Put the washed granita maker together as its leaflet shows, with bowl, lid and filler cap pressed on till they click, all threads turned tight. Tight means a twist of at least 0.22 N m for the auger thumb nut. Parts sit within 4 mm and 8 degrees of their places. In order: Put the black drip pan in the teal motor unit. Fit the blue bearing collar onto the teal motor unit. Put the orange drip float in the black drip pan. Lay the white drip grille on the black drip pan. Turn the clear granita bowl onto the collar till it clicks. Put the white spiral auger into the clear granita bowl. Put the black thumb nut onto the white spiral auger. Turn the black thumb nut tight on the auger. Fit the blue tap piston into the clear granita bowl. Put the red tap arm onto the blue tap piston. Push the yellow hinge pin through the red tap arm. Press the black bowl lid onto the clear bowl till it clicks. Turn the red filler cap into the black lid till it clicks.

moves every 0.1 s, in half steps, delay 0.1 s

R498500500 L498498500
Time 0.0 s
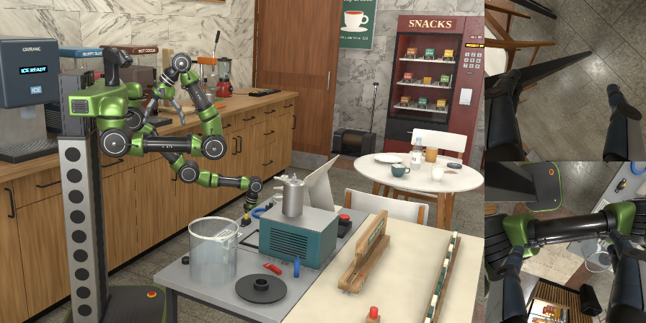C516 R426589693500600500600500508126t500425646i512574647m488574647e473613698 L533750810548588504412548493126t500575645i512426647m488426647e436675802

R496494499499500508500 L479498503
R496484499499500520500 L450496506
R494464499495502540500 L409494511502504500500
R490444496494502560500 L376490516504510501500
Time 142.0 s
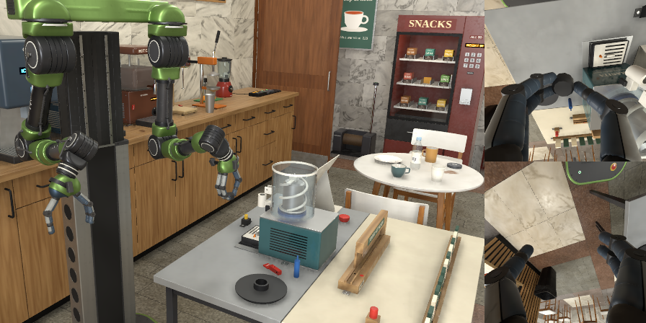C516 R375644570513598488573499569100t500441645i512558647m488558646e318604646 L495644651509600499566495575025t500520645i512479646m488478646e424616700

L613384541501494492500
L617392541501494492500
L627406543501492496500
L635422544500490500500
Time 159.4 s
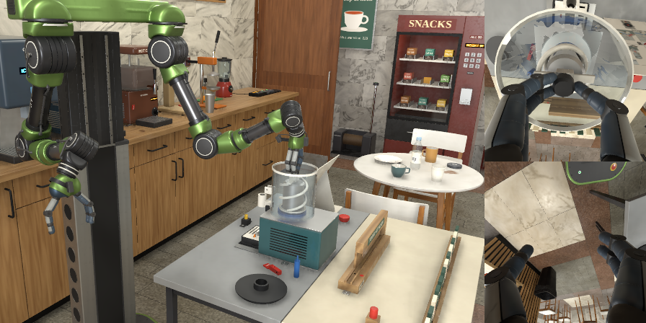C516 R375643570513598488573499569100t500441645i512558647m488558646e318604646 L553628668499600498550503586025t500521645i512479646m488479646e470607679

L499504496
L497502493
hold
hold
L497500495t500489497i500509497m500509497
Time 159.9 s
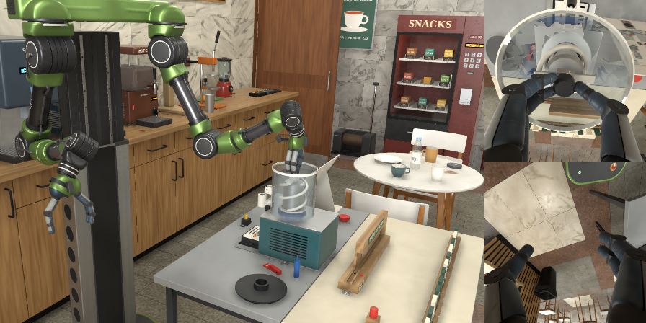C516 R375643570513598488573499569100t500441645i512558647m488558646e318604646 L553628668499600498550503586025t500522645i512480646m488480645e470607679

L496500497
L496502499
L496504499
L496506499
hold
L494506497
L492502497
L492502499
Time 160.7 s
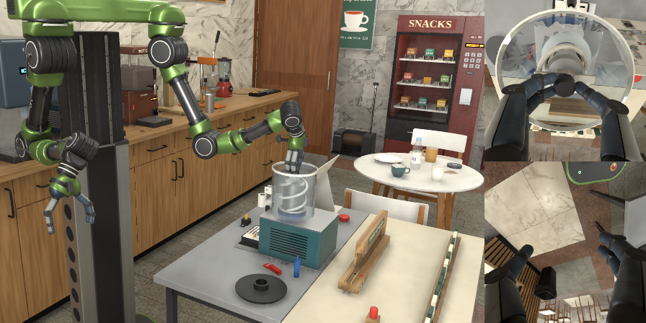C516 R375643570513598488573499568100t500441645i512558647m488558646e318604646 L553628668499600498550502586025t500522645i512480645m488480645e470607679

L492502499
L492500499
L494500499
L496502501
L496504501
hold
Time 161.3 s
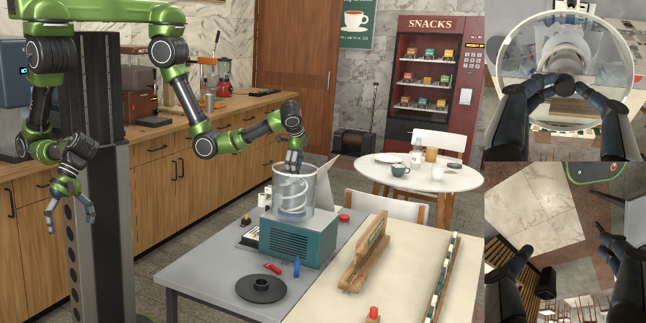C516 R375643570512598488573499568100t500441645i512558647m488558646e318604646 L553628668499600498550502586025t500522645i512481645m488480645e470607679

L494506499
L494506501
L493502505
L493502503
L496504501
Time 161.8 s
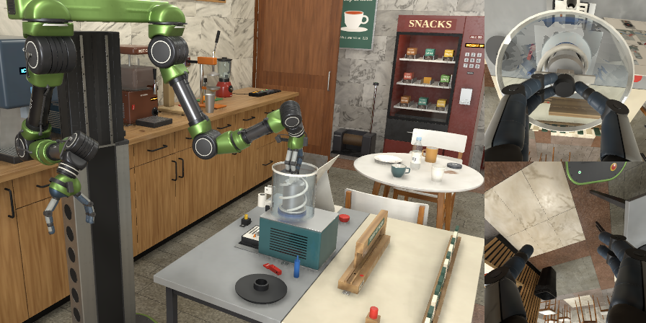C516 R375643570513598488573499568100t500441645i512558647m488558646e318604646 L553628668499600498550502586025t500522645i512481645m488480645e470607680

L496506501
L496506501
L496508501
hold
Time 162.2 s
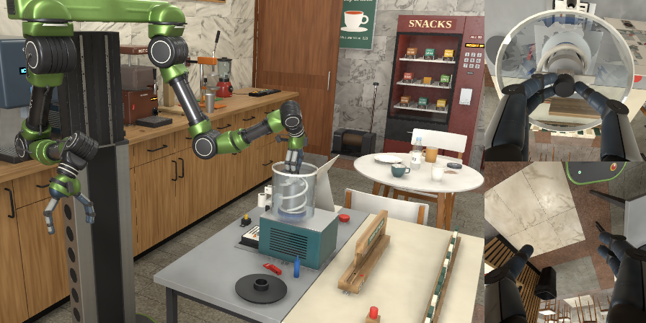C516 R375643570513598488573499568100t500441645i512558647m488558646e318604646 L553628668499600498550502586025t500522645i512480645m488480645e470607680

L495504505
L497504504
hold
L497506504
hold
L498506502
L497504504
L499502506
L497502508
L498500510
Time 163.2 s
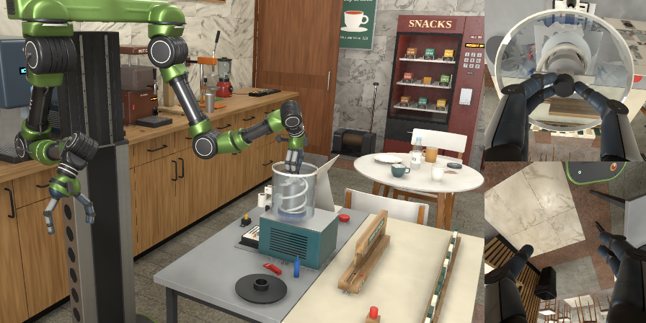C516 R375644570513598488573499568100t500441645i512558647m488558646e318604646 L553628668499600498550503586025t500521645i512480646m488479645e470607680

L499500506
L500502502
L500504500
hold
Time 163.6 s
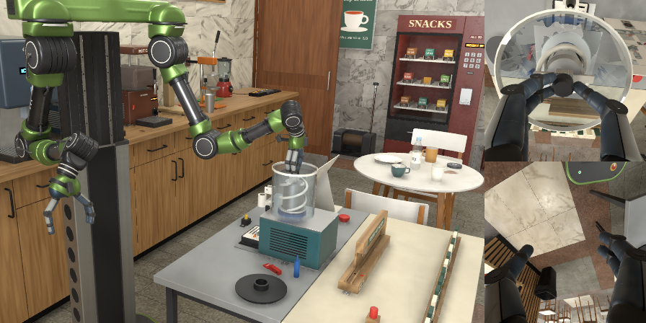C516 R375644570513598488573499568100t500441645i512558647m488558646e318604646 L553628669499600497550503586025t500520645i512479646m488478646e470607680

L500506502
hold
L502504502
hold
hold
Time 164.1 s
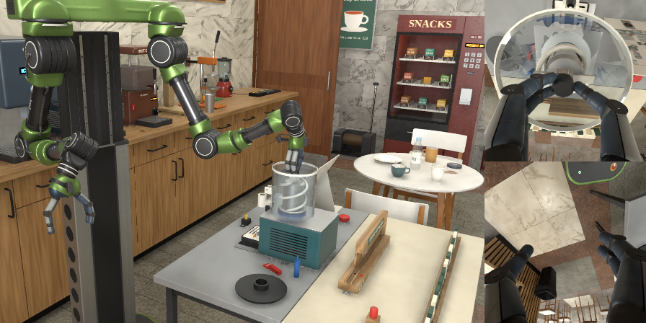C516 R375644570513598488573499569100t500441645i512558647m488558646e318604646 L553628669499600497550503586025t500520645i512479646m488479645e470607680

L504504503500526500500t500488496i500513496m500513496
L504504503500554500500t500485495i500515496m500515496
L504504503500584500500t500484494i500516495m500515495
L504504501500600500500
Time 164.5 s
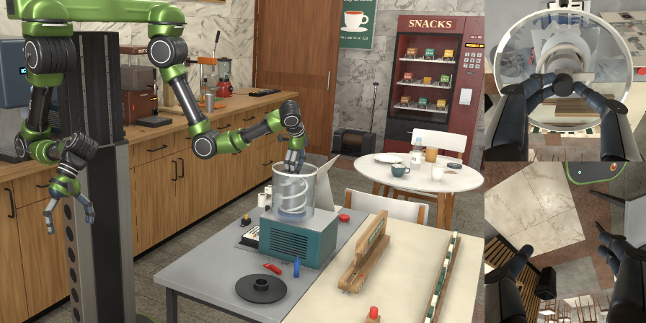C516 R375644570513598488573499569100t500441645i512558647m488558646e318604646 L553628669498600498564503576024t500520644i512479646m488479646e469608680

L504504501500608500500m500516495
L502504500498606498500
L502502500498588498500
L502502500498566498500t500489496i500513496m500512496
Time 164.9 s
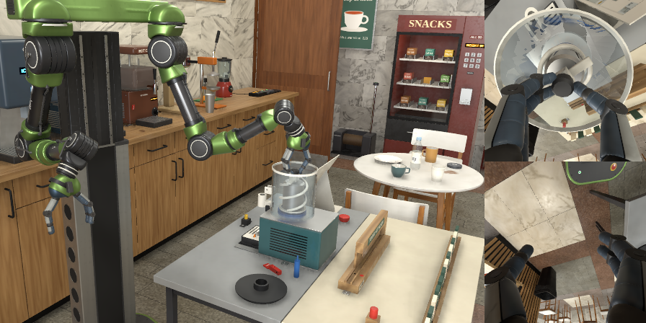C516 R375644570513598488573499568100t500441645i512558647m488558646e318604646 L554628668496600499594504534024t500519644i512479646m488479646e465610683

L502504502500538498500t500496499i500504499m500504499
Lt500501500i500499500m500499500
Lt500502500i500498500m500498500
hold
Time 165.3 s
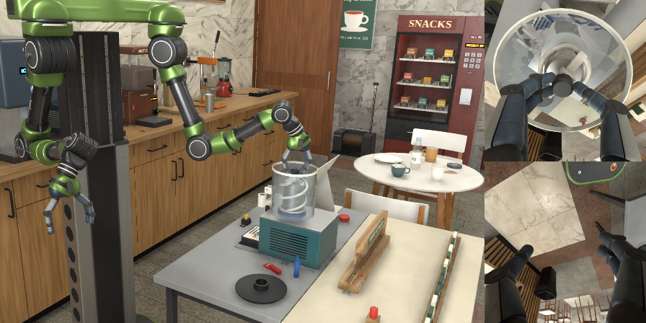C516 R375644570513598488573499568100t500441645i512558647m488558646e318604646 L554628668497600500600503506027t500521644i512477646m488477646e463611685

hold
L500498502500496500500
L498498502500476500500
L498498502500448500500m500502500
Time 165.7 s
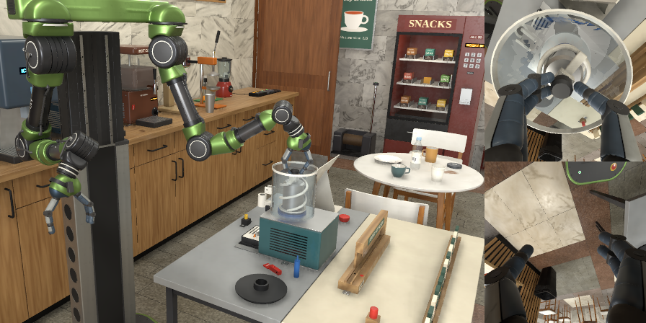C516 R375643570513598488573499569100t500441645i512558647m488558646e318604646 L554629668497600500600503507030t500522644i512475646m488475646e463611685

L498498502500418500500
L498498502500400500500
L498498502500392498500m500503499
L498498502502394498500
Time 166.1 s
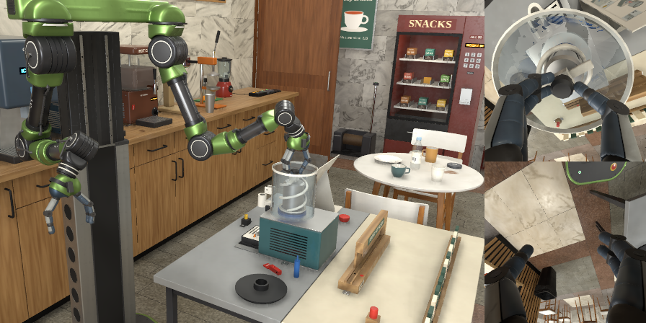C516 R375643570513598488573499569100t500441645i512558647m488558646e318604646 L554629669497600498587504550030t500522644i512476646m488474646e465610683

L498496502502412498500i500501500m500503499
L495496505502436500500
L470498519500462500500
L449498528i500502500
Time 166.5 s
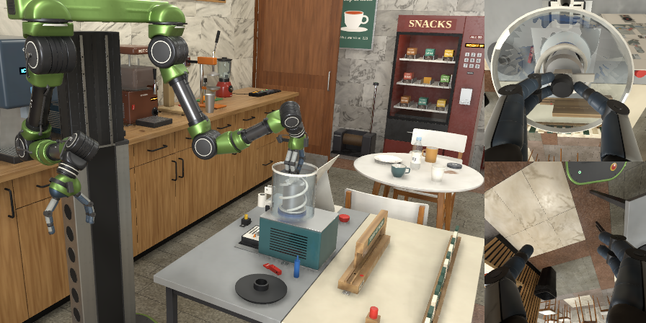C516 R375644570513598488573499568100t500441645i512558647m488558646e318604646 L553629669499600498554503584029t500522644i512476646m488476646e469608680

L459498505i500501500
L490496472m500505499
L539496450t500501500
L575500453t500503500i500499500m500500501
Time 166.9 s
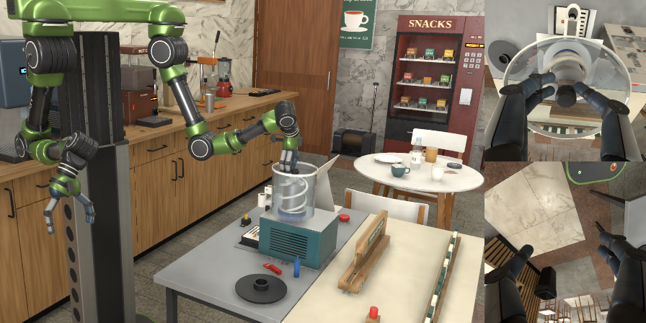C516 R374643570513598487573499568100t500441645i512558647m488558646e318604646 L548628669499600497550503587028t500522644i512477646m488477645e466609681

L578502482
L556504517t500497500m500498501
L504500551
L455498566i500499500m500499500
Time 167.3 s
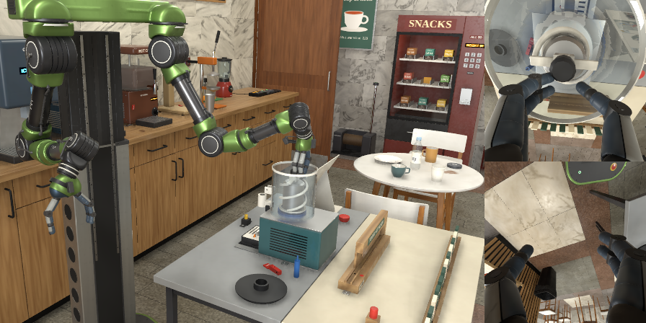C516 R375644570512598488573499568100t500441645i512558647m488558646e318604646 L560629666498600498550503587032t500525645i512475646m488477646e475604678

L421496552t500501500
L410498528i500513498
L439498490i500515498
L487498455i500506499m500510498
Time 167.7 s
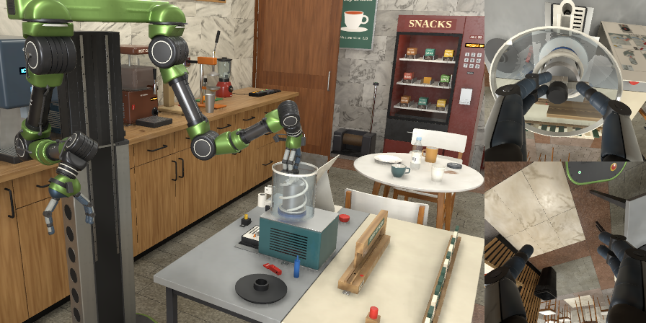C516 R375644570513598488573499568100t500441645i512558647m488558646e318604647 L549629672499600497550503587037t500526645i512474646m488469647e468609682

L542500440i500501500m500505499
L577502448i500498500m500501500
L576502484
L553500521t500497500
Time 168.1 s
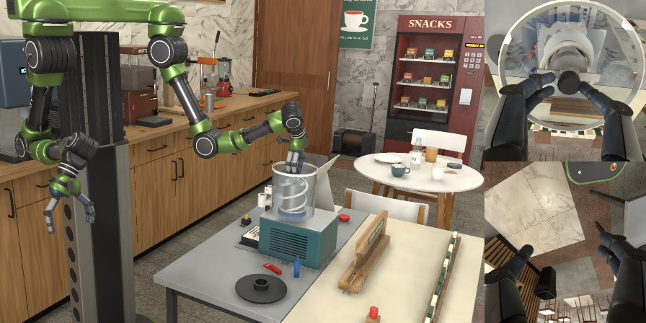C516 R375643571513598488573499569100t500441645i512558647m488558646e318604646 L555629665498600497550503587034t500528645i512477646m488476646e471607678

L501498555
L452496567
L419498551i500503500
L411498526i500514498
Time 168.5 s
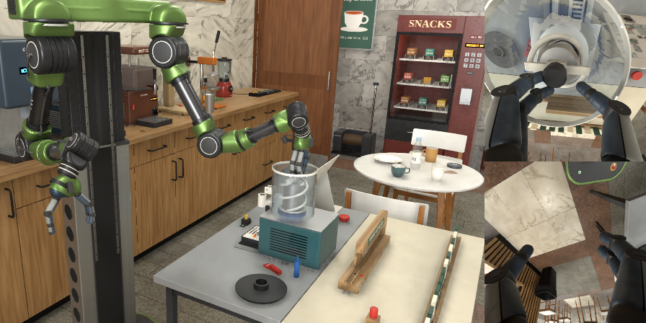C516 R375644570512598488573499568100t500441645i512558647m488558646e318604647 L556629670499600497550503587040t500526645i512462648m488475646e473606680

L441500488i500515498
L487498455i500505499m500510498
L542500442i500500501m500505499
L575500450i500498500m500501500
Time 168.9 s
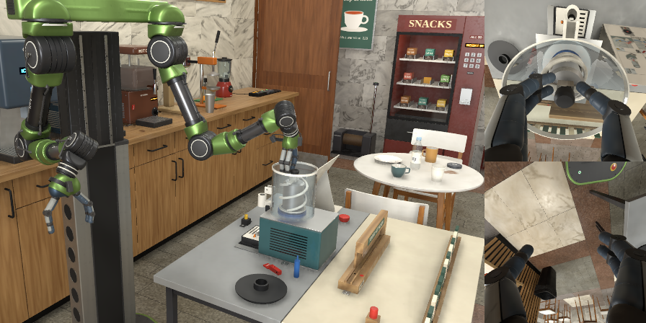C516 R374643571513598487573499569100t500441645i512558647m488558646e318604646 L548629670499600497550503587032t500526645i512477646m488475646e466609681

L576502484
L553502521i500499500
L501500553
L454496568
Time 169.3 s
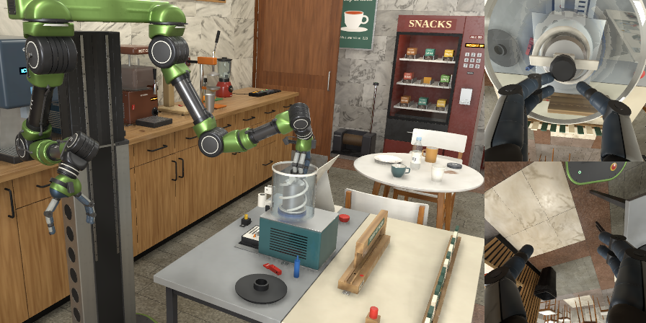C516 R375644570512598488573499569100t500441645i512558647m488558646e318604646 L560629666498600498550503587033t500526646i512475646m488476646e475604678

L421496552
L413498526i500513498
L439498488i500515497
L485498455i500505499m500510498
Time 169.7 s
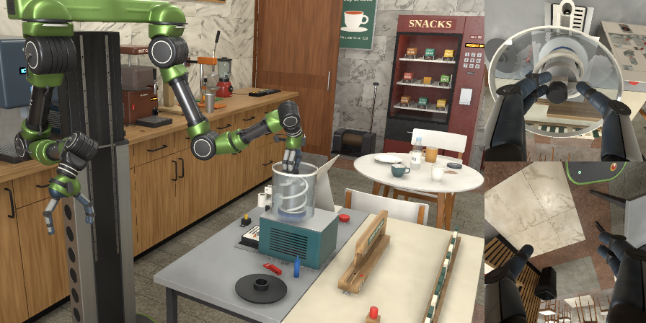C516 R375644570513598488573499568100t500441645i512558647m488558646e318604647 L549629672499600497550503587037t500526646i512474647m488469648e468609682

L540498442i500501500m500505499
L575502450i500498501m500501500
L578502484
L553502521
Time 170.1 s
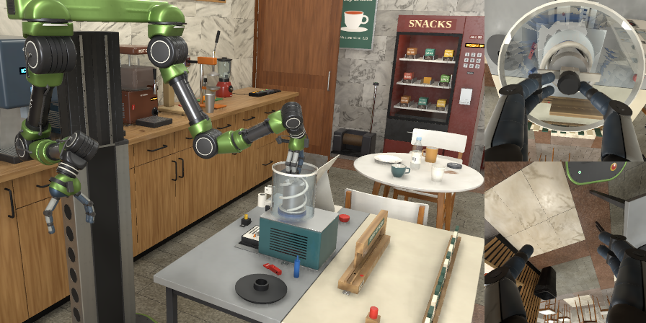C516 R375643571513598487573499569100t500441645i512558647m488558646e318604646 L555629665498600497550503587034t500527646i512476647m488476646e471607678

L501498555
L452496567
L419498551i500503499
L413498526i500514498
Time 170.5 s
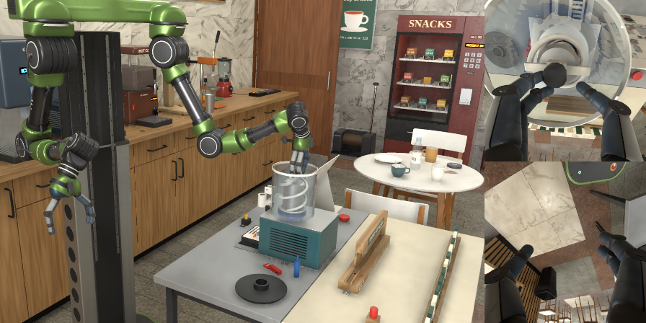C516 R375644570512598488573499568100t500441645i512558647m488558646e318604647 L556629671499600497550503587040t500526646i512462649m488475647e473606680

L439500490i500516497
L479498458i500506499m500510498
L504498454i500501500
L509500467i500498501m500501500
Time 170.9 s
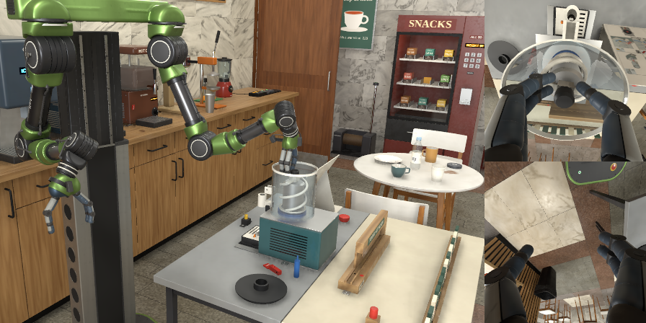C516 R374643571513598487573499569100t500441645i512558647m488558646e318604647 L548629671499600497550503587033t500526646i512478646m488474647e466609681

hold
hold
Li500499500
Lt500495499
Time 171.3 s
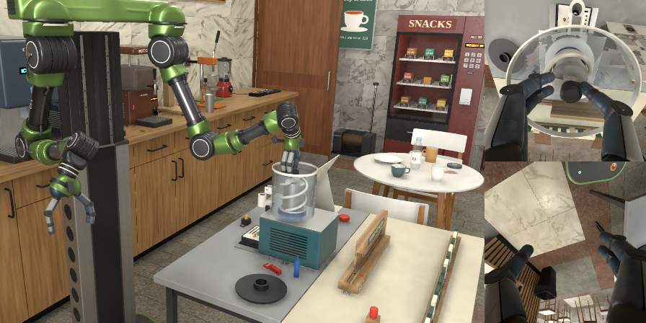C516 R375643570513598488573499569100t500441645i512558647m488558646e318604646 L549629667498600498550503587037t500529646i512476647m488475647e467608680

L518500489
L552502478t500494499
L572502483t500493499
L568502507t500491499
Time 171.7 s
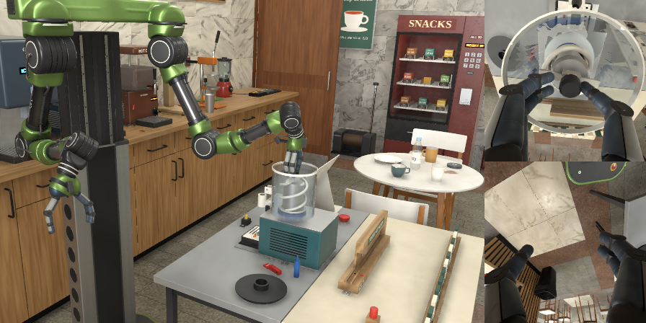C516 R375643571513598487573499569100t500441645i512558647m488558646e318604646 L552629666499600498550503587038t500530646i512475647m488475647e470607679

L528500539t500495499
L477498563t500501500
L435496560
L410500542t500503500i500508498
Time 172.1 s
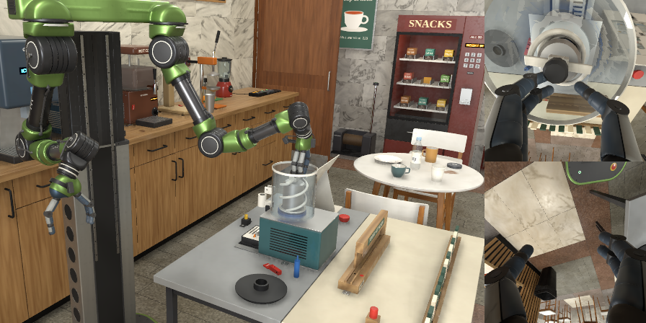C516 R375644570512598488573499568100t500441645i512558647m488558646e318604646 L558629669498600497550504587037t500523645i512464648m488475647e475605679

L426498506i500516497
L441500478t500501500i500516497m500502499
L490490509498500498500t500502500i500512497m500497500 B500500500
L495488519498502498500m500492501
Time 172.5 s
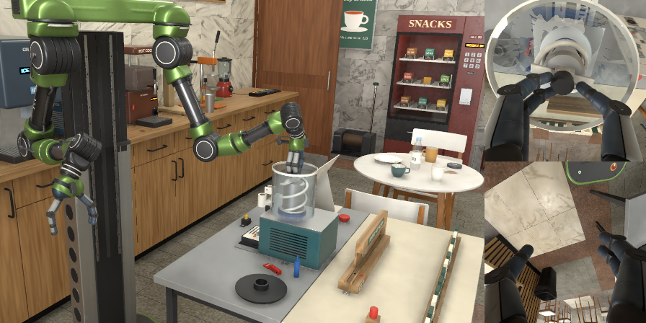C516 R377644569512599488573500568100t500441645i512558647m488558646e317604647 L554630668502600496548502588031t500525645i512473647m488481645e467609681

L498488524m500489502
Lm500495500
hold
Lm500504499
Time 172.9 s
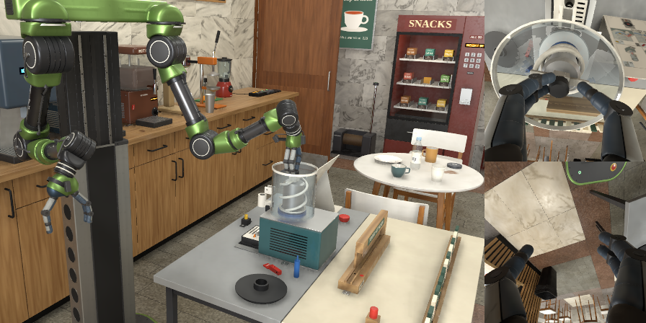C516 R373643571513598487573499568100t500441645i512558647m488558646e317604647 L552628671504600495548503588037t500527645i512478646m488468648e468608681

Lt500502501i500500499m500503499
L504500499502502502500t500502500i500501500m500503499
L503498496503502505500i500501500m500503499
L501498494503504507500
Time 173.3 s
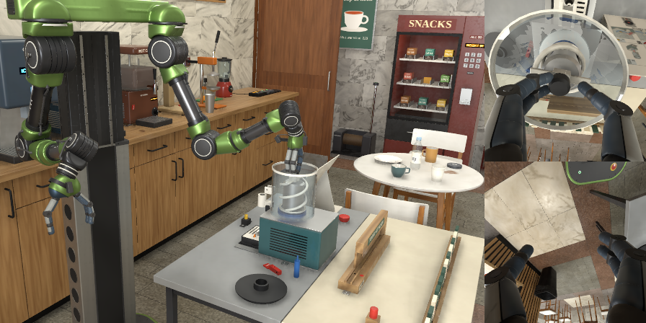C516 R375644570513598488573499568100t500441645i512558647m488558646e318604646 L553628670502600496549503587040t500529646i512474646m488470647e469608681

L501498492503504507500i500501500
Li500501501m500502500
L501498496502502502500
Li500500501
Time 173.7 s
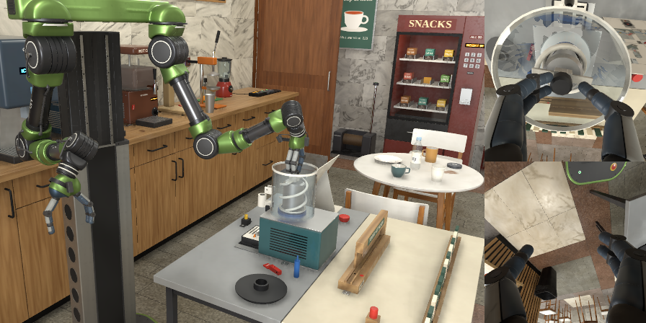C516 R375643570512598488573499568100t500441645i512558647m488558646e318604646 L554628669498600497551503586039t500529645i512474646m488472646e471607680

Lm500500501
hold
Li500500499
Li500499500
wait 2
L494500501500498500500
L492502501498496498500t500496500i500505499m500505499
L492502501t500489501i500513500m500513500
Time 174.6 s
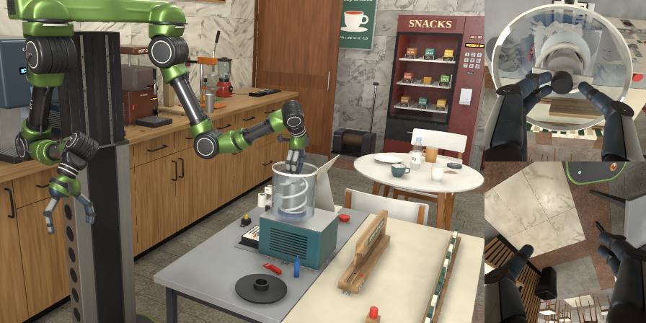C516 R375644570512598488573499568100t500441645i512558647m488558646e318604646 L554628669498600498551503586040t500529645i512472647m488472647e471607679

Lt500489501
Lt500500499i500500499m500501500
Lt500498497i500503497m500503497
Lt500490495i500507496m500508496
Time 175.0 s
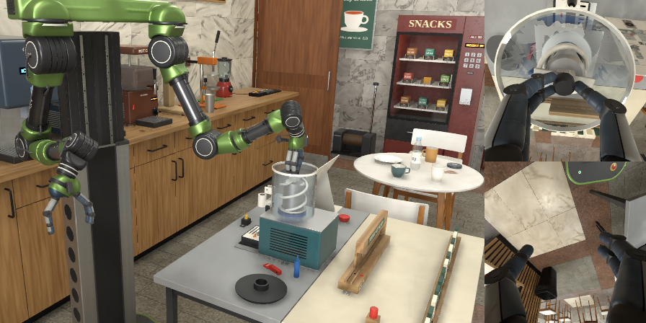C516 R374644570513598488573499568100t500441645i512558647m488558646e318604646 L553628668499600497550503587026t500521646i512479648m488479648e470607679

L497500504500502500500t500488495i500510497m500510496
L497498504500510500500t500489496i500511497m500511496
L498498502500518500500t500489496m500512496
L498498502502524500500t500487496i500514496m500514496
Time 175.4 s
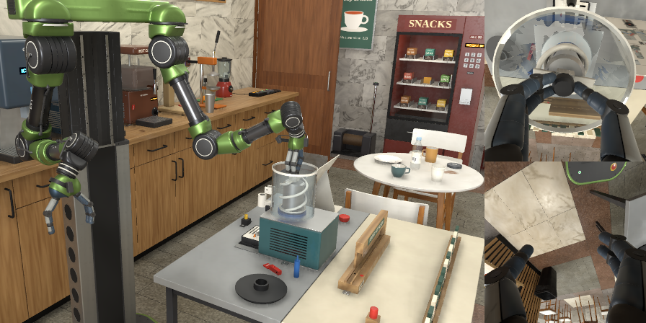C516 R375644570512598488573499568100t500441645i512558647m488558646e318604646 L553629668499600497551503586024t500520643i512479646m488479646e470608680

L498498502500528500500
L498498502500530500500
L498498502500530500500
L500498502500530500500
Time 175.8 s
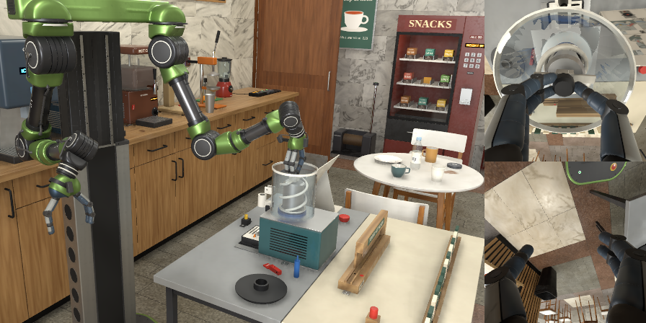C516 R375644570512598488573499568100t500441645i512558647m488558646e318604646 L553629668498600497563503577023t500520644i512479646m488479646e468608680

L500498502500528500500
L500498502500528500500
L498498502500530498500
L498498502500530498500
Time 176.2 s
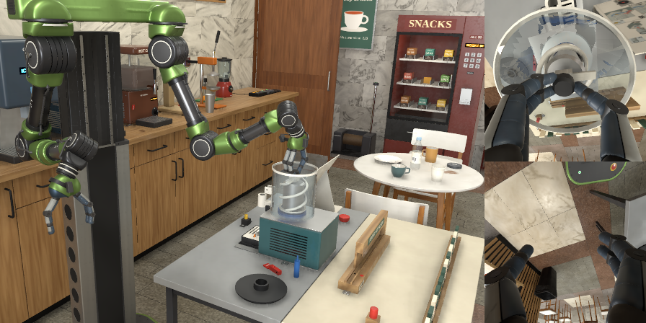C516 R375644570513598488573499568100t500441645i512558647m488558646e318604646 L553629668497600498575504566023t500520644i512479646m488479646e467609681

L500498502500530498500
L500498502500528500500
L500498502500528500500
L500498502500528500500
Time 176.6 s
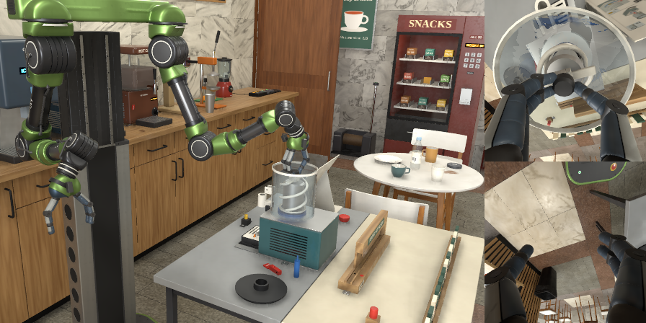C516 R375644570512598488573499568100t500441645i512558647m488558646e318604646 L553629668497600498584503554023t500520644i512479646m488479646e465610682

L500498502500530500500
L500498502500530500500
L500498502498530500500
L500498502498528500500
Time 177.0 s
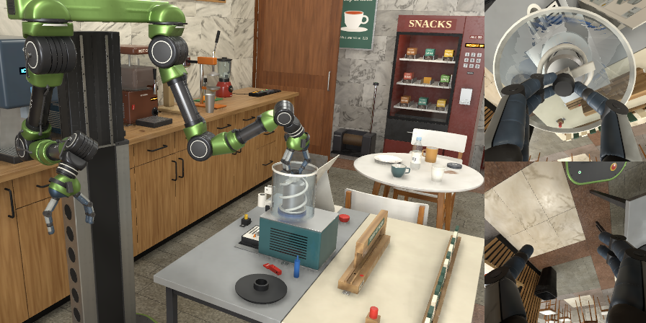C516 R375644570513598488573499568100t500441645i512558647m488558646e318604646 L553629668497600499593503538023t500520644i512479646m488479646e464610683

L500498502500528500500
L500498502500528498500
L500498502500530498500
L500498502500530500500
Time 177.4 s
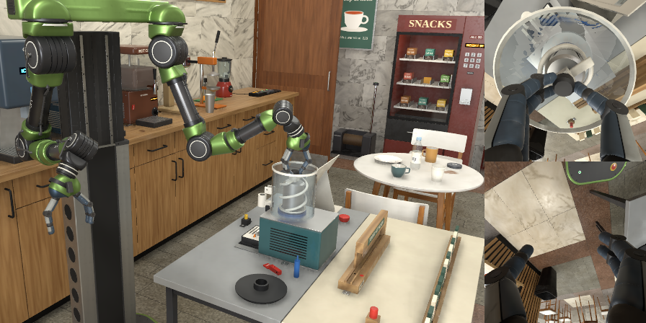C516 R375644570513598488573499568100t500441645i512558647m488558646e318604646 L553629668496600499597504522023t500520644i512479646m488479646e463611684

L500498502500528500500
L500498502500520500500
hold
hold
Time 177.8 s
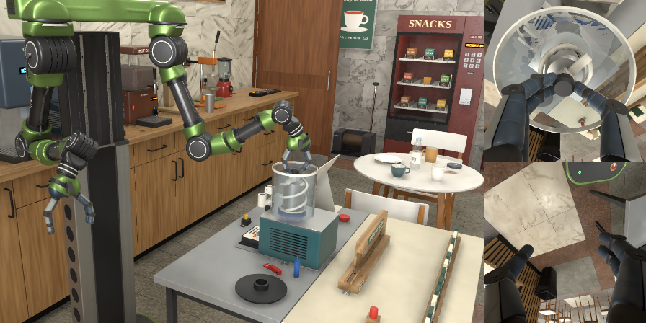C516 R375644570513598488573499568100t500441645i512558647m488558646e318604646 L553629668496600500600504507023t500520644i512479646m488479646e463611685

hold
hold
L500498502498500500500t500493498i500507498m500507498
L499498504498496498500t500501500i500501500m500501500
L499498504498472498500t500502500i500499500m500499500
